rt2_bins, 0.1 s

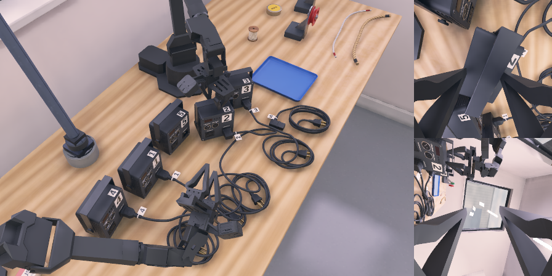R 445 51 200, -23 92 32, -21 -36 91, 48. L 288 314 127, 1 1 -100, 94 -35 0, 48. Camera 700 -362 928, -34 53 -78, 84 54 0

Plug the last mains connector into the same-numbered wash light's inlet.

0 128 128 128 128 128 128 69 127 129 128 129 129 128 69
